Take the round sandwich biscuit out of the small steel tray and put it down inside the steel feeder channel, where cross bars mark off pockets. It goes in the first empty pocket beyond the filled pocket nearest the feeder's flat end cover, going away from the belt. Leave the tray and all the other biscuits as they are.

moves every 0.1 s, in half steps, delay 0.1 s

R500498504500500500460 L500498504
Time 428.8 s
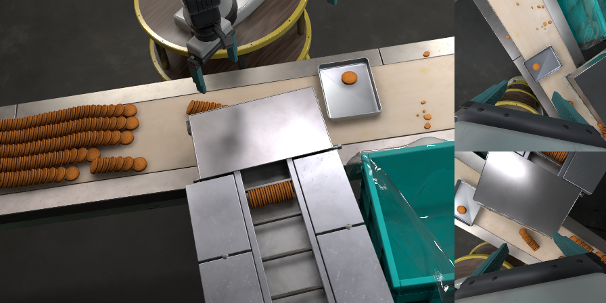C556 R454808509500600500436500423110e427719590 L537795561500600500436500423110e507722643

R513504511498500498460 L507498513
R537512522496500496460 L518500527
R558518536494500494500 L529500540
R575524545494500494462 L535498546
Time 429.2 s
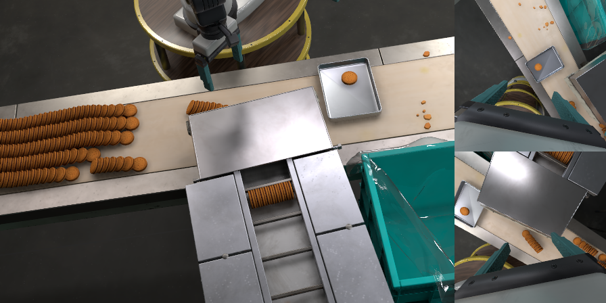C556 R459810512502600499436500423091e427718591 L540795564500600500436500423110e507722645

R583528548493500491500 L539498551
R585530548493500491500 L539498551
R585530550493500489500 L537500551
R583532548493500489500 L537498549
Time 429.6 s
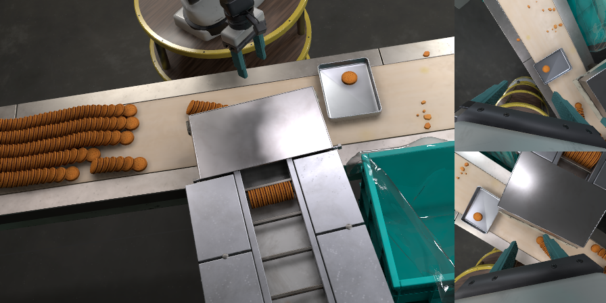C556 R477817521507600493436499423064e427718595 L548795574500600500436500423110e507720651

R583532546493500489500 L535498546
R583532546493500489500 L531498540
R583534546493500491500 L520500529
R583536546495500492500 L507500514
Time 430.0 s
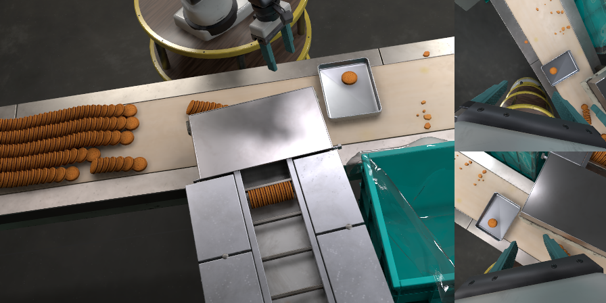C556 R496824531514598488436499423064e428718594 L556795583500600500436500423110e508720656

R583536544493500489500
R581538543493498489500
R581540541493498489500 L498498502
R582542539493500489500
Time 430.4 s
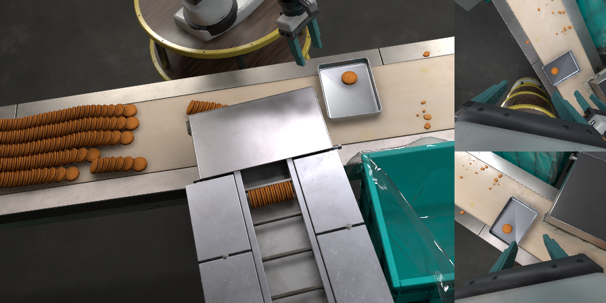C556 R514833540520596483436499423064e435718588 L556795584500600500436500423110e508720657

R582546537493500489500
R580550535493500489500
R572552527495500492500
R561556518496500494500
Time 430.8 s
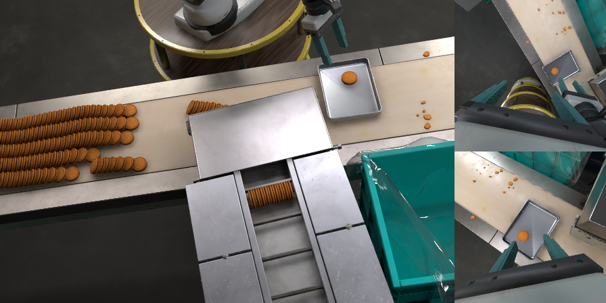C556 R532844548527594478437500423064e448721580 L556795584500600500436500423110e507720657

R544552507
R524544498
R510530495498500498500
hold
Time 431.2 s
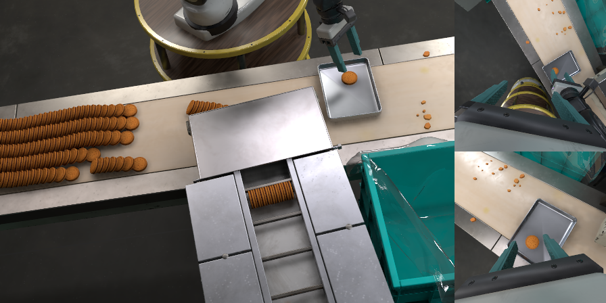C556 R541855548528593476436500423064e462726575 L556795584500600500436500423110e507720657

hold
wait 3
L498498502
R498496502
hold
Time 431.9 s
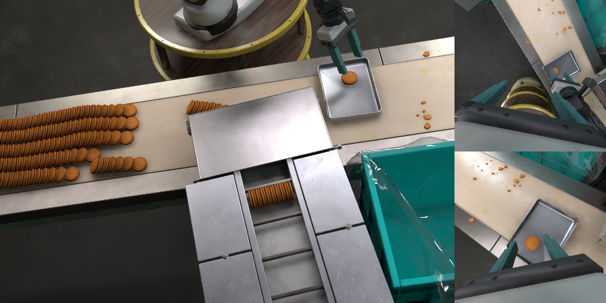C556 R541855548529593476437500423064e464726576 L556795584500600500436500423110e507720657

hold
R498504500
R498532500
R498558500
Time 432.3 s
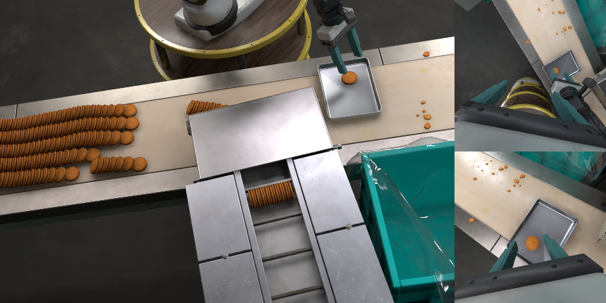C556 R541855548529593476436500423064e464726576 L556795584500600500436500423110e507720657

R500562502
R498550502e552520503
R498534502
R498522500
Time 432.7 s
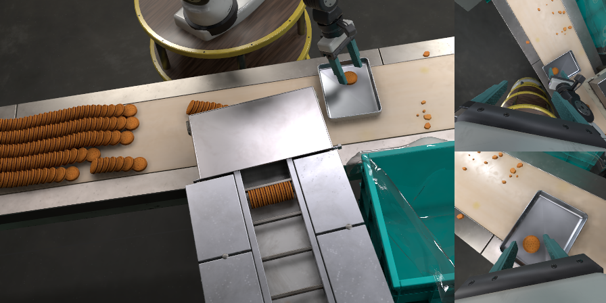C556 R541868548529593476437500423064e475730576 L556795584500600500436500423110e507720657

R498510500
R498504502
hold
hold
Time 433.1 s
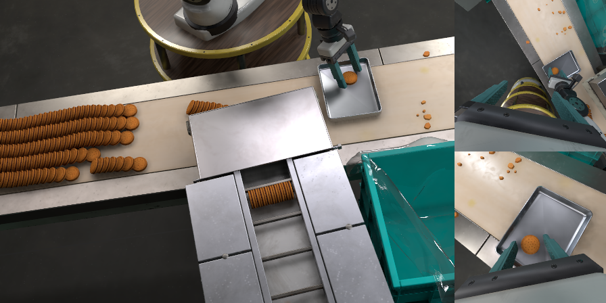C556 R541871548529593476436500423064e478732577 L556795584500600500436500423110e507720657

R498498502500500500479
hold
hold
hold
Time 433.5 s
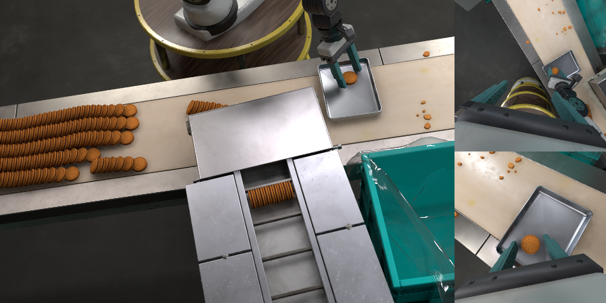C556 R541871548529593476437500423062e478732577 L556795584500600500436500423110e507720657

hold
hold
R498496500500502500497
R498480500
R498458500
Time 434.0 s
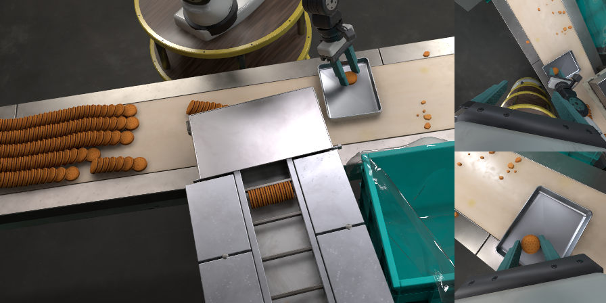C556 R541870548529593476436500423045e478731577 L556795584500600500436500423110e507720657

R498430502
R498408502
R498406504
R498422504
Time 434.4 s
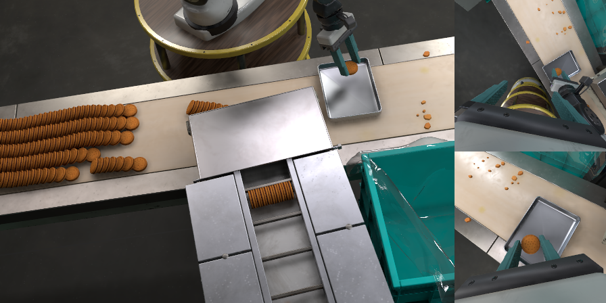C556 R541856548529593476436500423045e464726575 L556795584500600500436500423110e507720657

R500456502
hold
R500498500
hold
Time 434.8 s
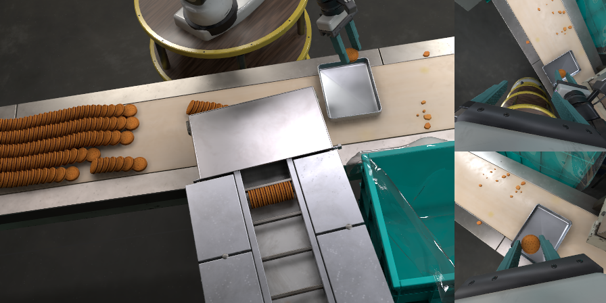C556 R541846548528593476436500423045e457724577 L556795584500600500436500423110e507720657

R496496498
R489480481500504500500
R483462459500508500500
R474452436500512500500
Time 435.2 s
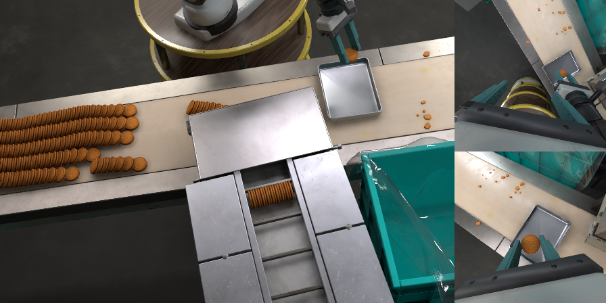C556 R540844546528593476435500424045e455723577 L556795584500600500436500423110e507720657

R467450418500514500500
R462456409500514500500
R462462405500514500500
R462466405498516500500
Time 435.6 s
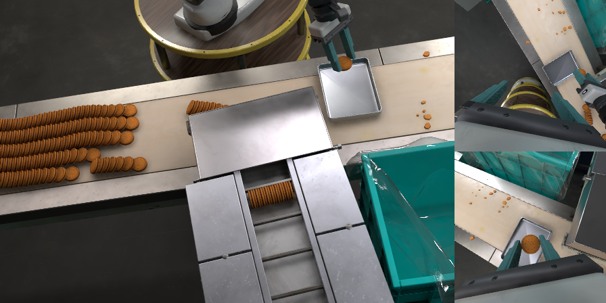C556 R534834529526593473428500431045e448722577 L556795584500600500436500423110e507720657

R460470403498516500500
R458474403500516500500
R460478401500516500500
R460482401498514500500
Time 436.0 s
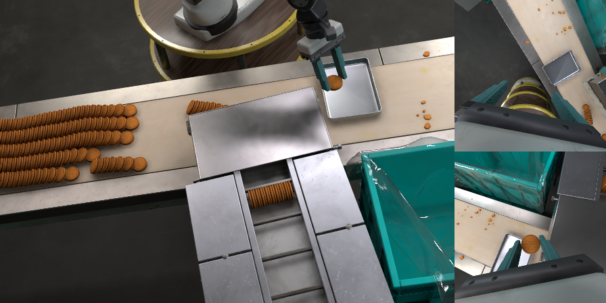C556 R525828508523593471420500440045e446723573 L556795584500600500436500423110e507720657

R460482401498514500500
R458486403500516500500
R460486401498516500500
R460490401498516500500e505526450
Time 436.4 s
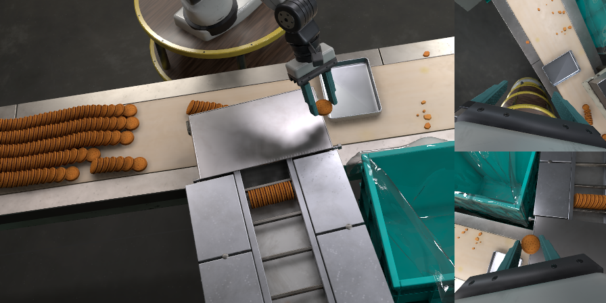C556 R517824486519593468414500449045e446726566 L556795584500600500436500423110e507720657

R460492401498516500500
R458494401498516500500
R460494401500514500500
R460498401500514500500
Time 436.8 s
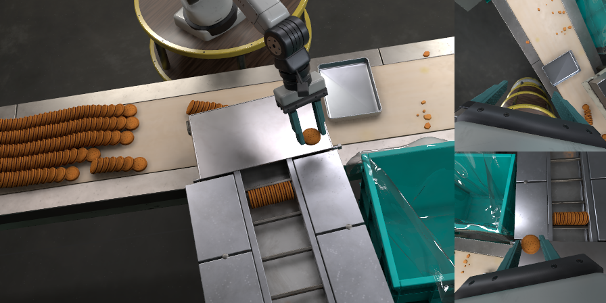C556 R508823464515593466409500459045e448732555 L556795584500600500436500423110e507720657

R460500401498516500500
R458504403498516500500
R460506403498516500500
R460510403498516500500
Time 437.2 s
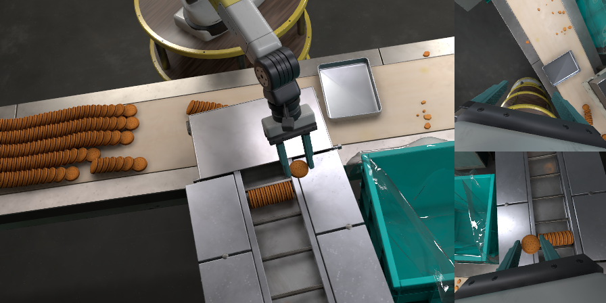C556 R499823442511593465405500470045e450743542 L556795584500600500436500423110e507720657

R462514405498514500500
R466518414498510500500
R471520426
R478520444
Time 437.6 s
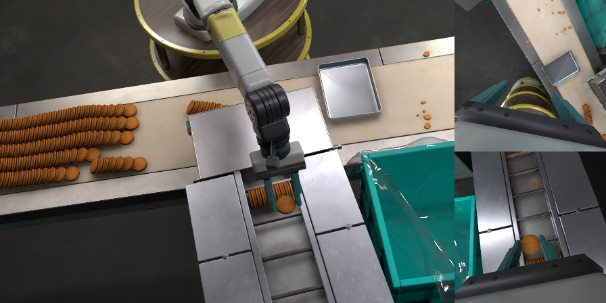C556 R491827421507593464402500480045e453760528 L556795584500600500436500423110e507720658

R484518463
R493510482
hold
hold
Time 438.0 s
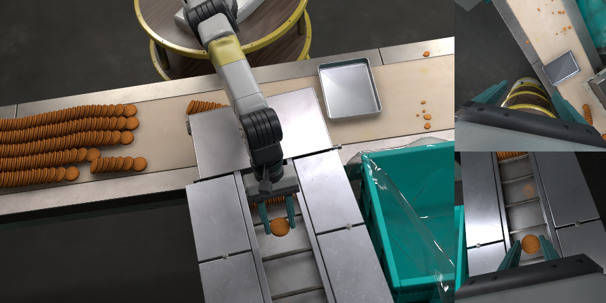C556 R487831411507593464402500480045e455773520 L556795584500600500436500423110e507720658

hold
hold
hold
R499496508
hold
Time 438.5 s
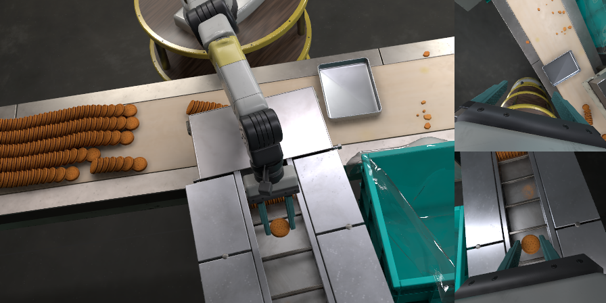C556 R487831411507593463402500480045e455773520 L556795584500600500436500423110e507720657

R500496506
hold
hold
R502532506
R501562508
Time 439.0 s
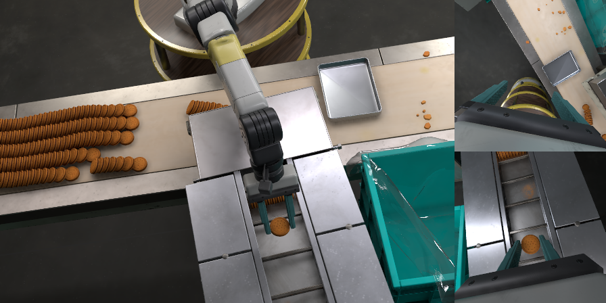C556 R487831412507593463402500480045e455772521 L556795584500600500436500423110e507720657

R500566506
R500550504
R500534504
R498518504
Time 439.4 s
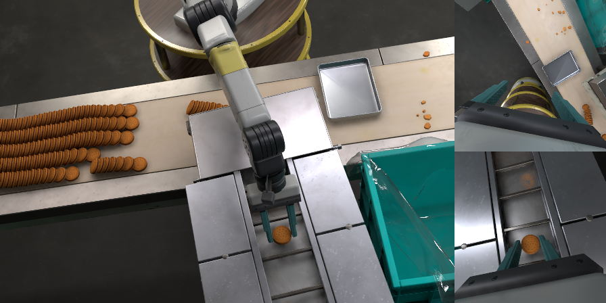C556 R488844412507593463402500480045e454772521 L556795584500600500436500423110e507720657

R498504504
hold
hold
R500498504500500500517
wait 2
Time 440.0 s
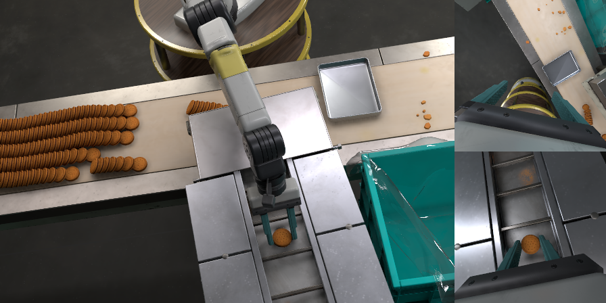C556 R488847412507593463402500480045e454772521 L556795584500600500436500423110e507720657

hold
hold
hold
R500494504
R498474506
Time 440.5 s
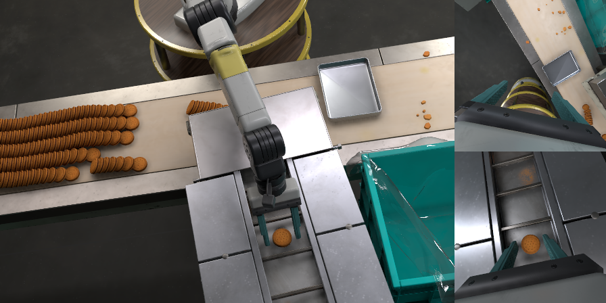C556 R488847412507593463402500480062e454772521 L556795584500600500436500423110e507720657

R497450510
R497430522
R494418530
R492414538e484452527
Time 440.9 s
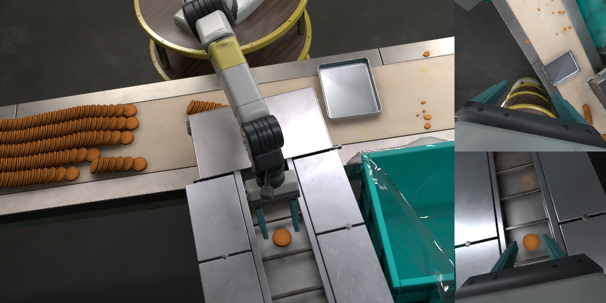C556 R487838414507593463402500480062e453768523 L556795584500600500436500423110e507720658

R491418542
R492432538
R496448532
R497472520
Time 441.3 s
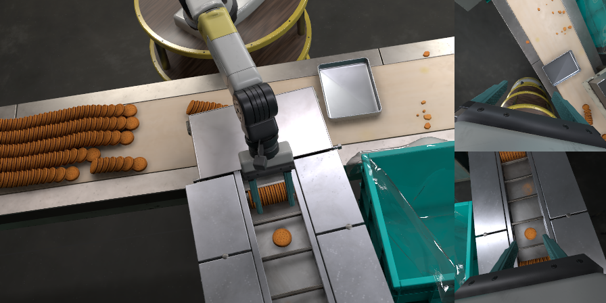C556 R486821422507593463402500480062e450756530 L556795584500600500436500423110e507720657

hold
hold
hold
hold
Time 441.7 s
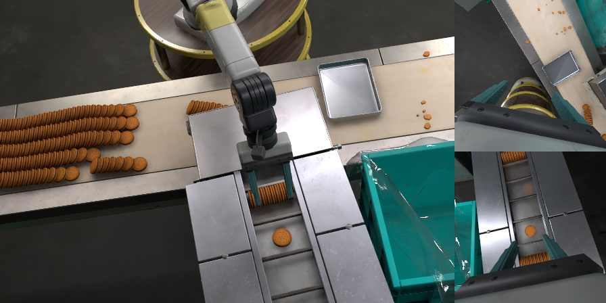C556 R485818424507593463402500480062e449753532 L556795584500600500436500423110e507720657

hold
hold
hold
hold
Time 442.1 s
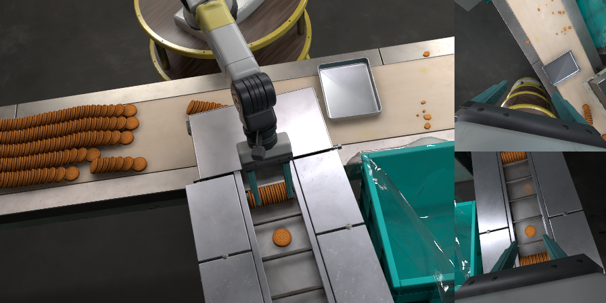C556 R485818424507593463402500480062e449753532 L556795584500600500436500423110e507720657

hold
hold
hold
hold
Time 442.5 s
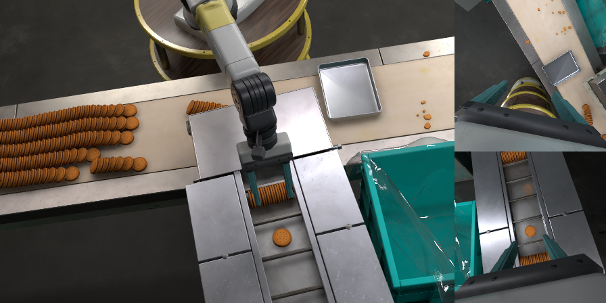C556 R485818424507593463402500480062e449754532 L556795584500600500436500423110e507720657

done
